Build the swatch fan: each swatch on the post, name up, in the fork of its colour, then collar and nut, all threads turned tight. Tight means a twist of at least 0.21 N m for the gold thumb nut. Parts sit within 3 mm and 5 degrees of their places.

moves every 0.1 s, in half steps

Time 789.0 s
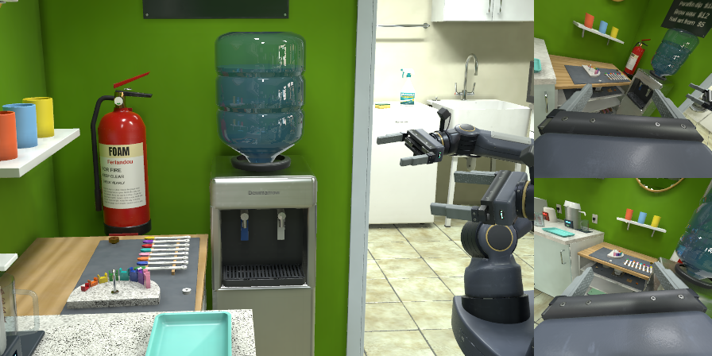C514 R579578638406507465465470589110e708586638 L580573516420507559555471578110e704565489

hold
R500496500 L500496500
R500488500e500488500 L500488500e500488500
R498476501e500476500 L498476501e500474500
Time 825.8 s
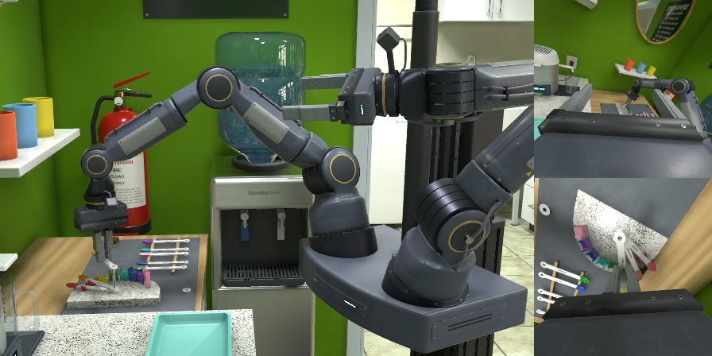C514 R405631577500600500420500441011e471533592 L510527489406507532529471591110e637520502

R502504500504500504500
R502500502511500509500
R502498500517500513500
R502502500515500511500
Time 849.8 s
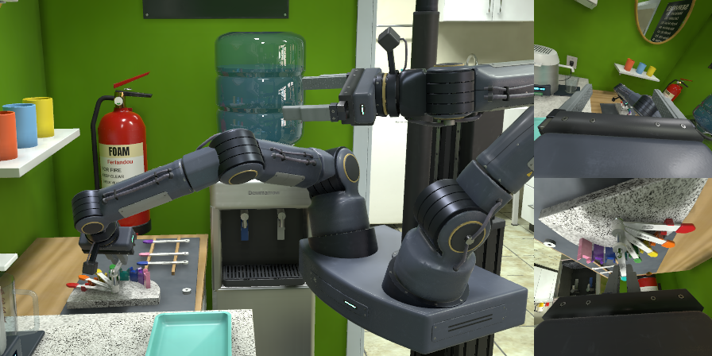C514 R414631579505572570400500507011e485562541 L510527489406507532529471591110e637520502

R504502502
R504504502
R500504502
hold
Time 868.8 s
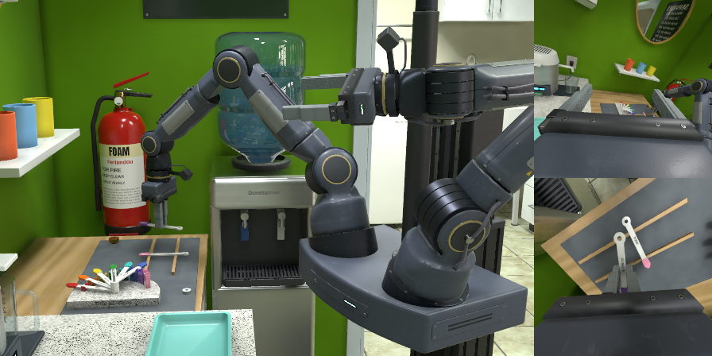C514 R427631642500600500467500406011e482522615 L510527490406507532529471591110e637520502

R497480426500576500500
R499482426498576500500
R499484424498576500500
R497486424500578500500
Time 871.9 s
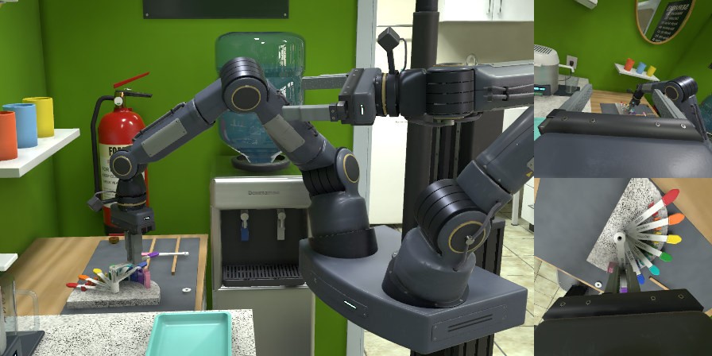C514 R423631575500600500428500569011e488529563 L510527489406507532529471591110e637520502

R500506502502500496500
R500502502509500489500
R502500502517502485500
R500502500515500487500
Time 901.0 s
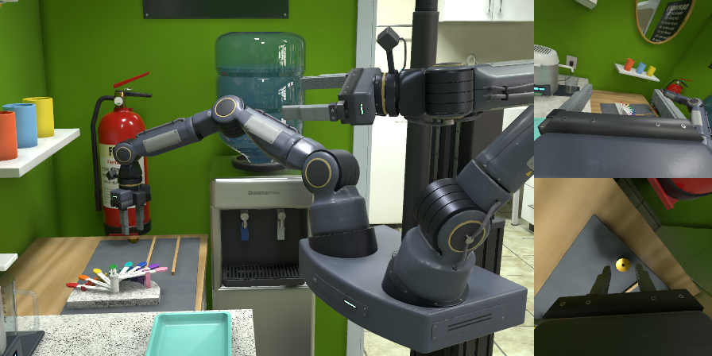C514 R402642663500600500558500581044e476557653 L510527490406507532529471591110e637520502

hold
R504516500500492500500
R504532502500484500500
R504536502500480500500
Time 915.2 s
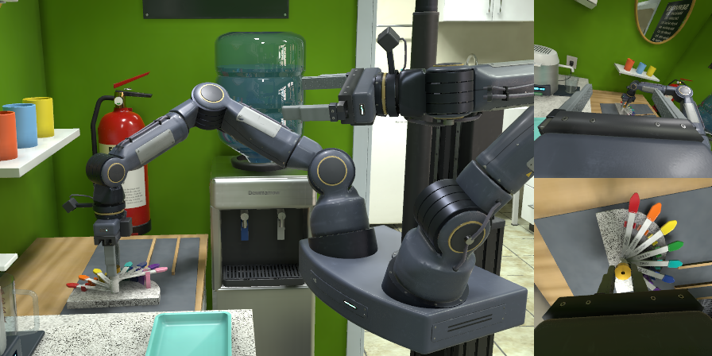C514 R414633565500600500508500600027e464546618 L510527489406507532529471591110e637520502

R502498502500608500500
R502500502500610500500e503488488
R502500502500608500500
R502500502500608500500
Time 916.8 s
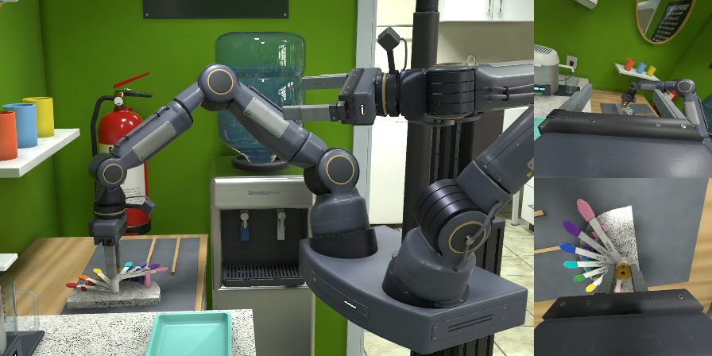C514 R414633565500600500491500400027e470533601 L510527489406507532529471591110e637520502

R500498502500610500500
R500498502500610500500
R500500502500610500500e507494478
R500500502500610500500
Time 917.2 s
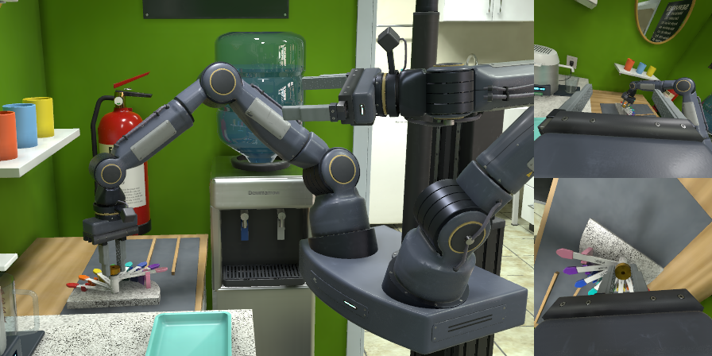C514 R414633565500600500423500436027e472532595 L510527489406507532529471591110e637520502

R500500502500610500500
R500500502500608500500
R500498502500608500500
R500500502500610500500
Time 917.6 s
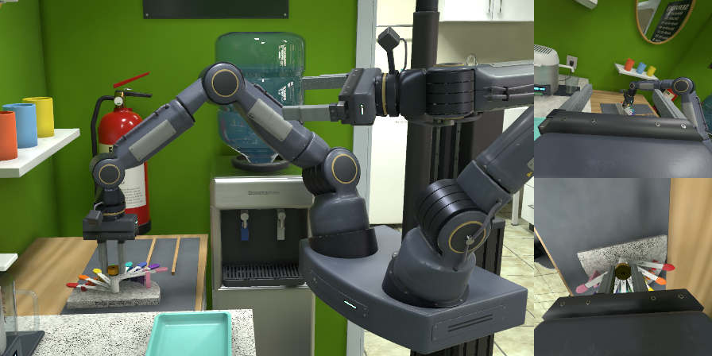C514 R414633565500600500401500510027e474530589 L510527489406507532529471591110e637520502

R500500502500610500500
R500498502500610500500
R500498502500602500500e506500474
R500498502500566500500
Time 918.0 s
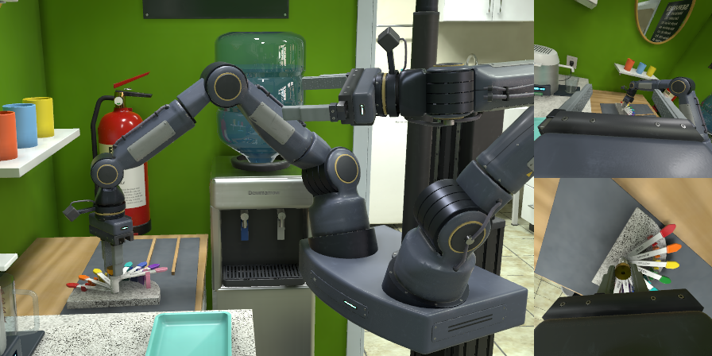C514 R414633565500600500430500571027e476530583 L510527489406507532529471591110e637520502

hold
R500498502500504500500
hold
R500498502500500500510
hold
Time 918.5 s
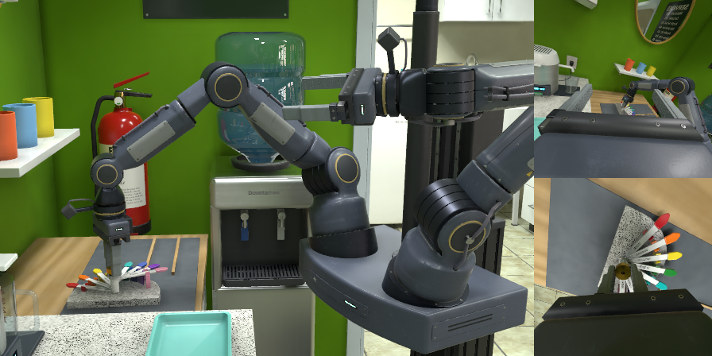C514 R414633565500600500445500584027e476530582 L510527489406507532529471591110e637520502

hold
hold
hold
hold
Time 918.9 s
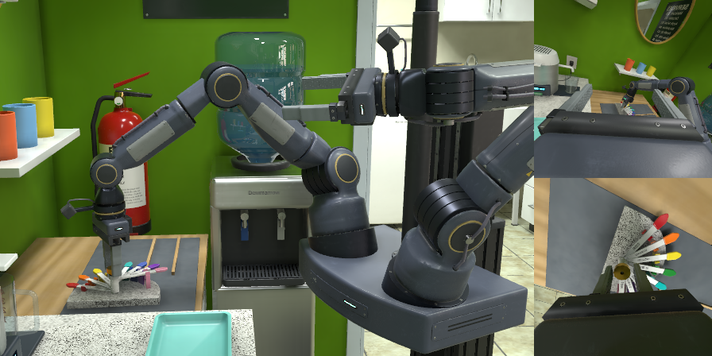C514 R413633566500600500445500584037e476530582 L510527489406507532529471591110e637520502

R504500500500492500500
R502500500500456500500
R502498502500416500500
R502498502500396500500
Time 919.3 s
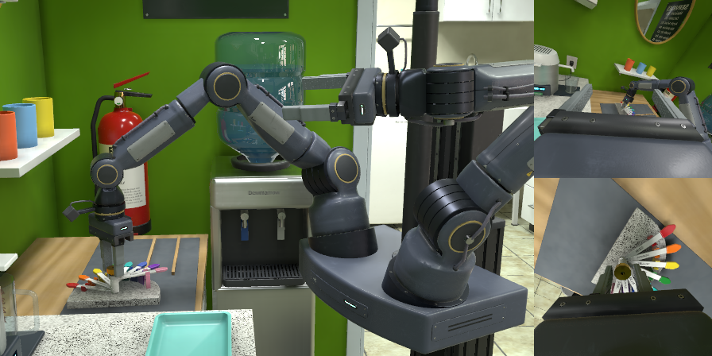C514 R413633565500600500423500564037e475530584 L510527489406507532529471591110e637520502

R502498500500390500500
R500500500500390500500
R500498502500390500500
R502498502500394500500e490506535
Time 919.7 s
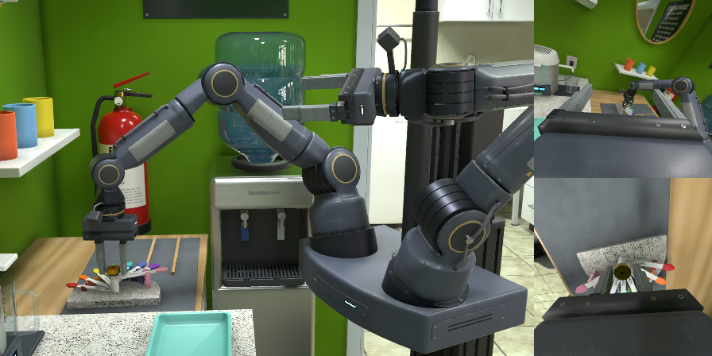C514 R413633565500600500400500490037e473531590 L510527489406507532529471591110e637520502

R502498500500390500500
R502500500500390500500
R502498500500390500500
R502498502500392500500
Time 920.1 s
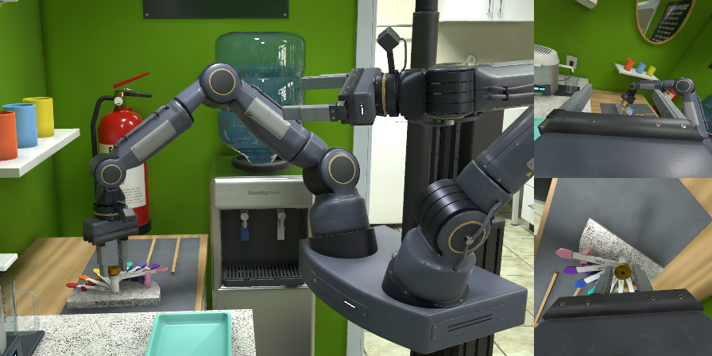C514 R414633565500600500437500422037e472532597 L510527489406507532529471591110e637520502

R500498502500392500500
R500498500500390500500
R502498500500394500500
R502500500500392500500
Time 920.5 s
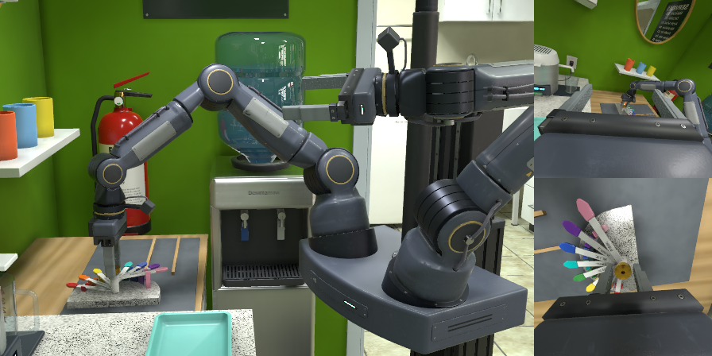C514 R413633565500600500510500400037e470534602 L510527489406507532529471591110e637520502

R502500502500392500500e488516531
R502498502500392500500
R502498502500392500500
R502500500500390500500
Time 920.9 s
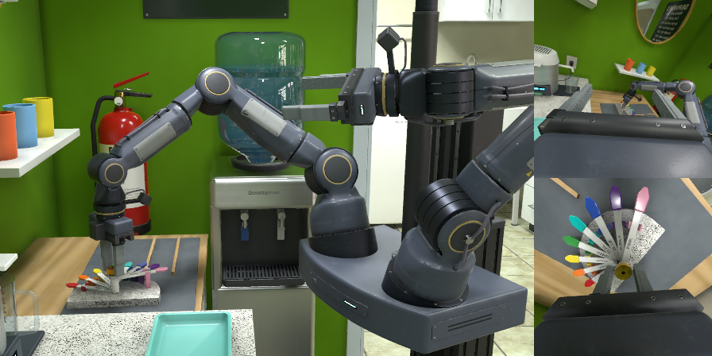C514 R414633565500600500578500437037e468537608 L510527490406507532529471591110e637520502

R502500500500394500500
R502498500500392500500
R502498500500392500500
R502498502500390500500
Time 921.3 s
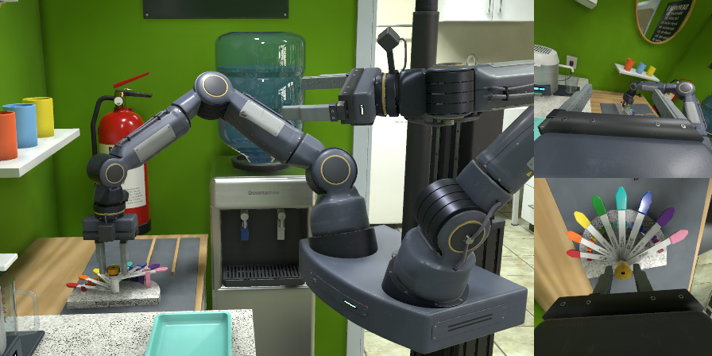C514 R414633565500600500600500510037e466540612 L510527489406507532529471591110e637520502

R500500502500392500500
R502498500500392500500e491522521
R502500500500392500500
R502498500500390500500
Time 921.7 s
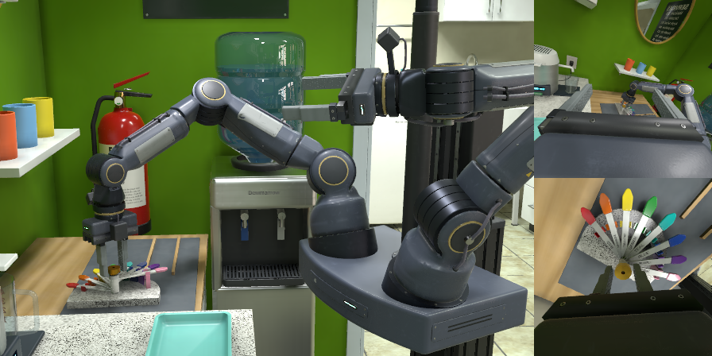C514 R414633565501600500563499577037e465544616 L510528490406507532529471591110e637520502

R500498502498398500500
R502498502498436500500
hold
hold
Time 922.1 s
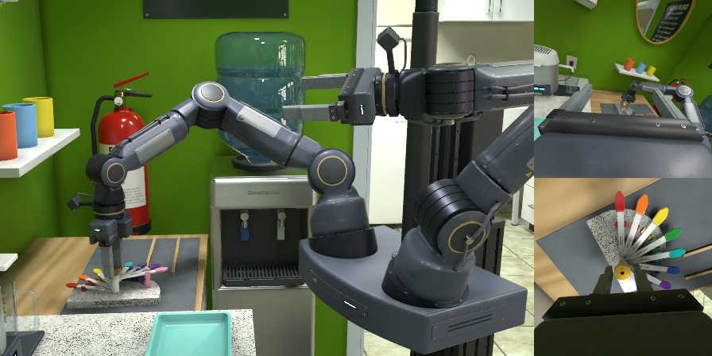C514 R414633566501600500520500598037e464546618 L510527490406507532529471591110e637520502

hold
R502500500500500500463
hold
hold
hold
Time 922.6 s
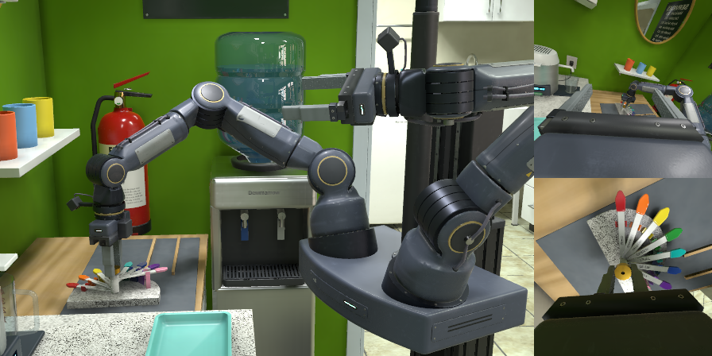C514 R414633565501600500520500598027e464546618 L510527489406507532529471591110e637520502

hold
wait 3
R500498502500544500500
R500498502500588500500
R500498502502608500500
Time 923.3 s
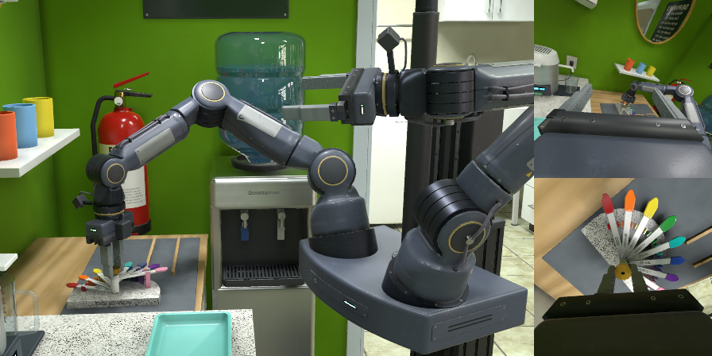C514 R414633565501600500539500592027e465544616 L510527489406507532529471591110e637520502

R500498502502610500500e505486486
R500498502500610500500
R502498502502608500500
R502498502502610500500
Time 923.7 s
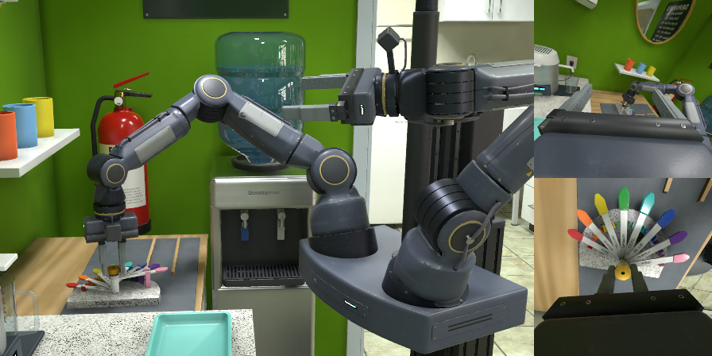C514 R414633565500600499596500528027e466541613 L510527489406507532529471591110e637520502

R502498502500612500500
R500498502500610500500
R500498502500610500500
R500498502500610500500
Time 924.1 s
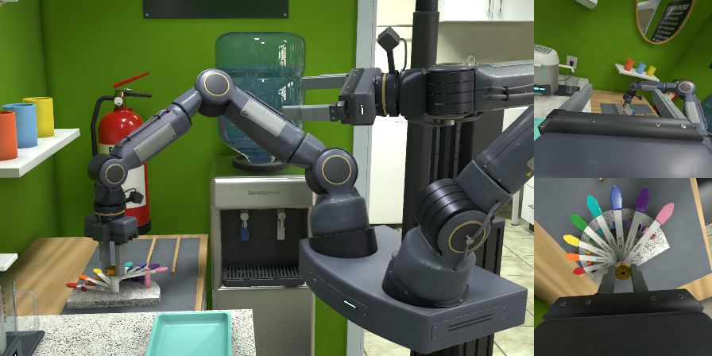C514 R414633565500600499587500451027e468537608 L510527489406507532529471591110e637520502

R500498502500610500500e505490480
R500498502500610500500
R500498502500610500500
R500498502500610500500
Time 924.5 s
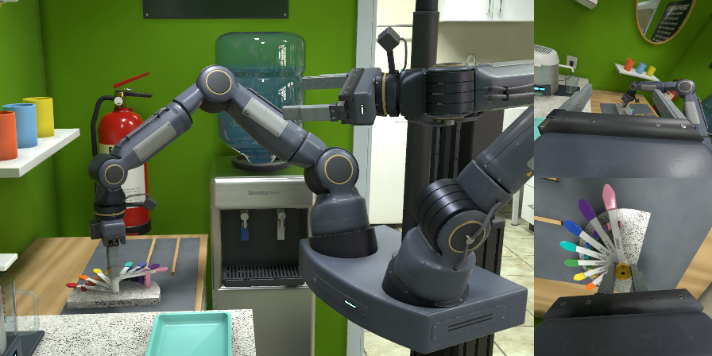C514 R414633565499600500527500404027e469534604 L510527489406507532529471591110e637520502

R500498502500612500500
R500498502500608500500
R500498502500606500500
R500498502500610500500
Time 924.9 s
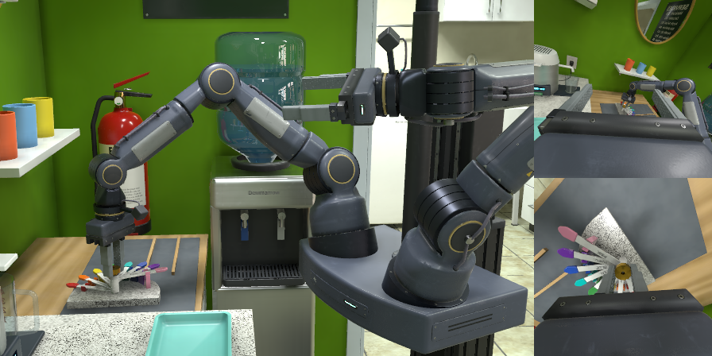C514 R414633565499600500459500409027e471532598 L510527489406507532529471591110e637520502

R500498502500610500500e507494478
R500498502500610500500
R500498502500610500500
R500498502500612500500
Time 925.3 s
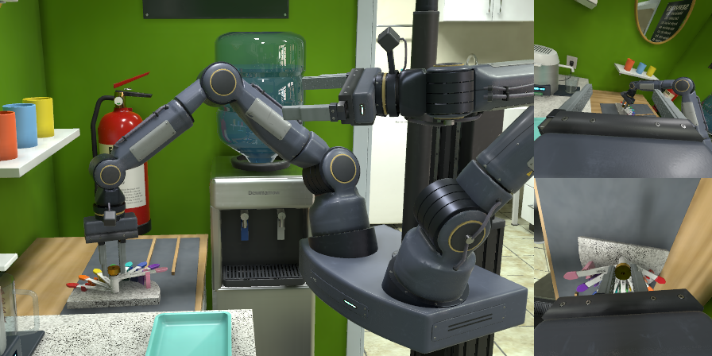C514 R414633565500600501403500475027e473531592 L510527489406507532529471591110e637520502

R500498502500610500500
R500498502500608500500
R500498502500608500500
R500498502500608500500
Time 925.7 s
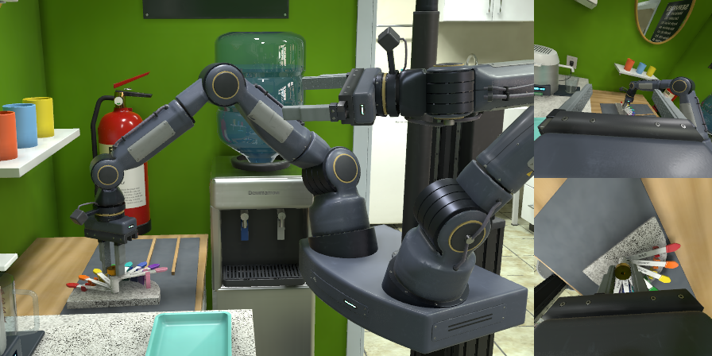C514 R414633565500600500414500551027e475530585 L510527489406507532529471591110e637520502

R500498502500602500500e508500475
R500498502500564500500
hold
R500498502500504500500
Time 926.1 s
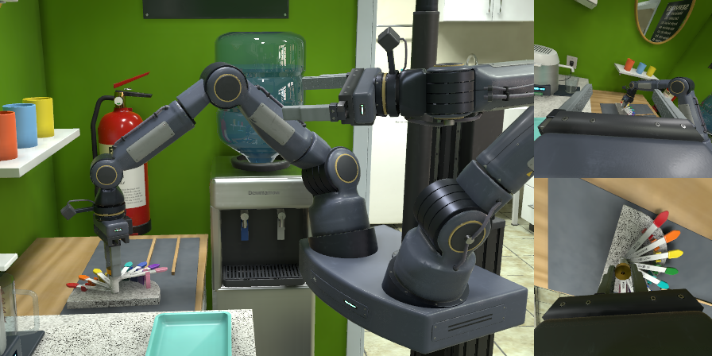C514 R414633565500600500449500586027e476530582 L510527489406507532529471591110e637520502

hold
R500498502500500500510
hold
hold
hold
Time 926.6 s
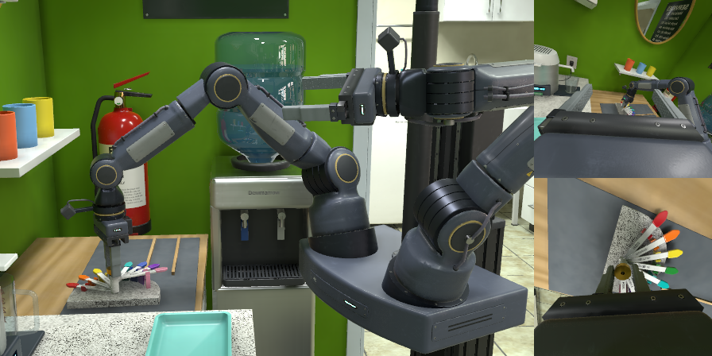C514 R413633565500600500450500586037e476530582 L510527489406507532529471591110e637520502

hold
R504498500500498500500
R504498500500492500500
R502498500500456500500
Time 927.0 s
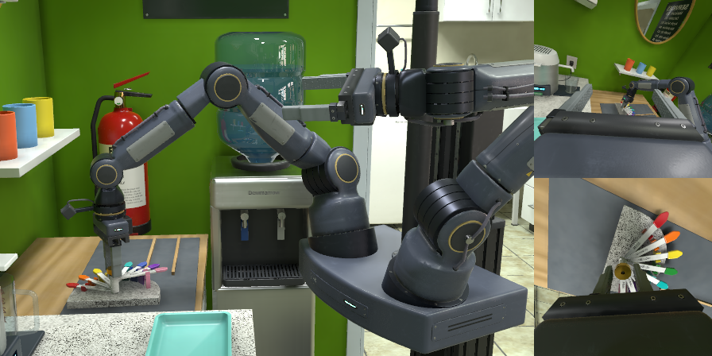C514 R414633565500600500445500584037e476530582 L510527489406507532529471591110e637520502

R502500502500416500500
R500500502500394500500
R502498500500392500500
R502498500500392500500
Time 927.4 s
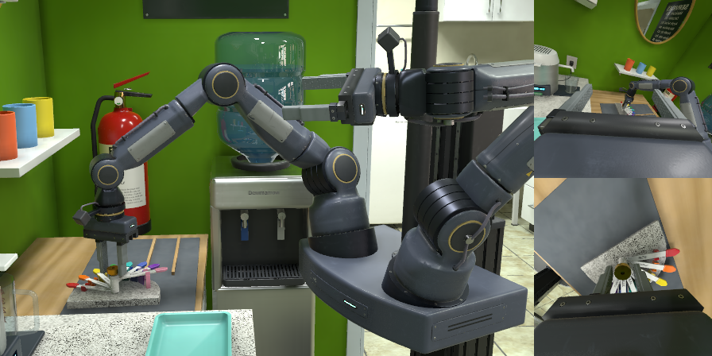C514 R414633565500600501403500524037e474530587 L510527489406507532529471591110e637520502

R502498502500392500500
R502498502500392500500
R502498500500390500500e488508537
R502500500500390500500
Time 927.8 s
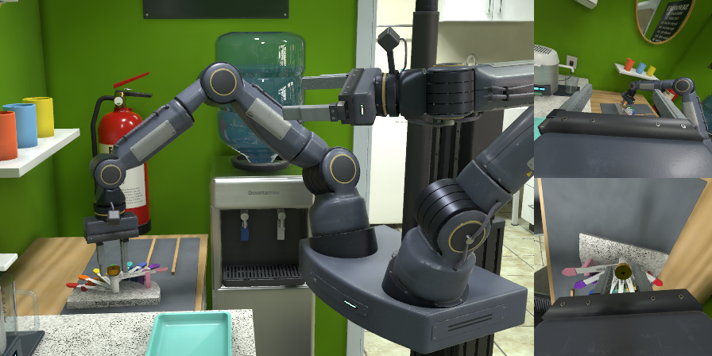C514 R414633565500600501414500449037e473531593 L510528489406507532529471591110e637520502

R500500502498390500500
R500498502500390500500
R500498502500392500500
R502498500500392500500
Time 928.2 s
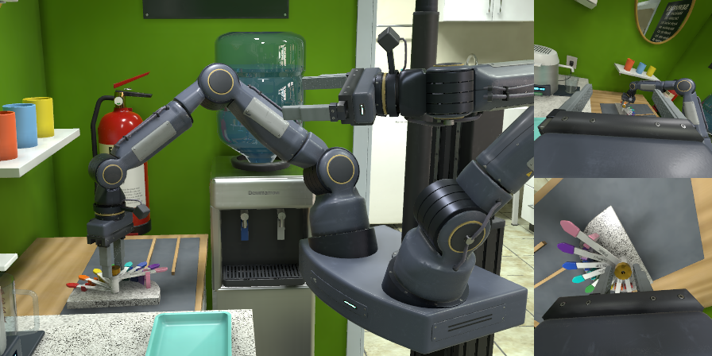C514 R413633565499600500476500403037e471533600 L510527489406507532529471591110e637520502

R502498500500390500500
R502498500500394500500
R502500500500392500500
R502500502500392500500
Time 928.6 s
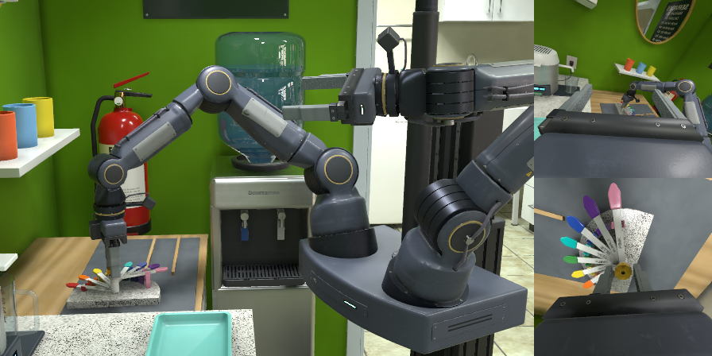C514 R413633565499600500542500409037e469535605 L510527489406507532529471591110e637520502

R502498502500390500500
R502498500500390500500
R502498500500392500500e490518525
R502500500500392500500
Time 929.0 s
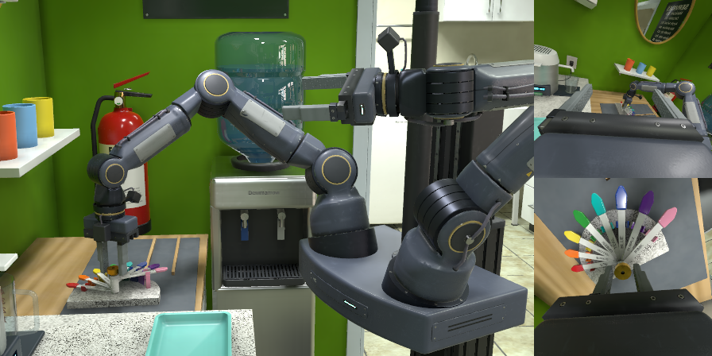C514 R414633565500600500594500467037e467538610 L510527489406507532529471591110e637520502

R500500502500392500500
R502498500500392500500
R502498500500392500500
R502498500500390500500
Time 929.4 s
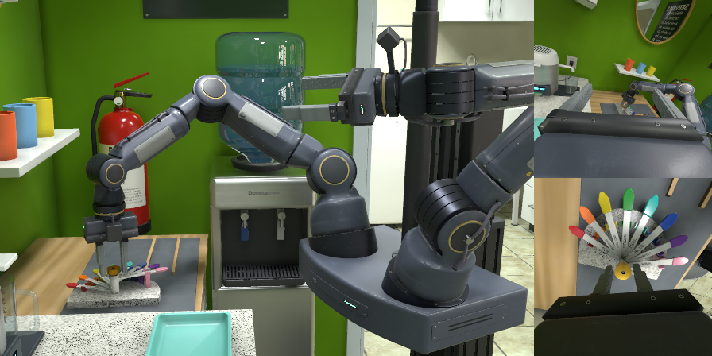C514 R414633565500600500590500543037e466541613 L510527489406507532529471591110e637520502

R502500502500392500500
R502498502500392500500e493520522
R502498502500396500500
R500498500498434500500
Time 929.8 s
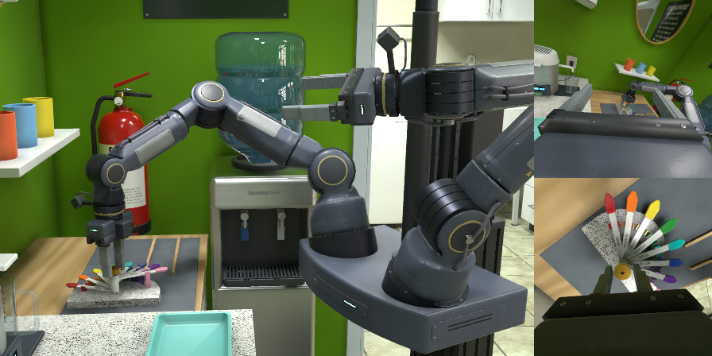C514 R414633565501600500529499596037e464545617 L510527490406507532529471591110e637520502

R502500500498474500500
hold
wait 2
R500498500500500502463
hold
